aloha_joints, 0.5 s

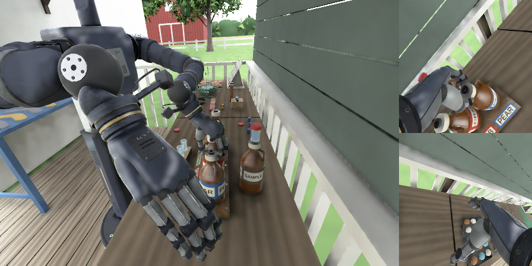R joints 91 65 -90 85 66 -62 44, 631 -441 347, 0 0 -100, 95 -30 0, 96, tips 15 -26 115, 21 120 115, 4 120 116, -13 121 113, -28 116 93. L joints 73 -3 -87 74 36 -81 79, 573 -131 230, 0 0 -100, -100 3 0, 34, tips 15 -23 124, 24 -72 125, 5 -71 125, -10 -40 62, -21 -39 56. Torso joints 783. Base. Camera 752 -597 583, -37 80 -48, 92 39 -6
[1.271, -0.060, -1.524, 1.297, 0.636, -1.413, 1.385, 0.35, 0.015, -0.023, 0.124, 0.024, -0.072, 0.125, 0.005, -0.071, 0.125, -0.010, -0.040, 0.062, -0.021, -0.039, 0.056, 1.595, 1.130, -1.578, 1.492, 1.148, -1.090, 0.773, 1.00, 0.015, -0.026, 0.115, 0.021, 0.120, 0.115, 0.004, 0.120, 0.116, -0.013, 0.121, 0.113, -0.028, 0.116, 0.093, 0.783, 0.000, 0.000, 0.000]

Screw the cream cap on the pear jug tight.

[1.272, 0.016, -1.520, 1.357, 0.685, -1.250, 1.160, 0.20, 0.018, -0.060, 0.109, 0.021, -0.051, 0.119, 0.005, -0.053, 0.118, -0.010, -0.041, 0.058, -0.021, -0.041, 0.053, 1.594, 1.131, -1.578, 1.492, 1.148, -1.088, 0.773, 1.00, 0.015, -0.026, 0.115, 0.021, 0.120, 0.115, 0.004, 0.120, 0.116, -0.013, 0.121, 0.113, -0.028, 0.117, 0.093, 0.783, 0.000, 0.000, 0.000]
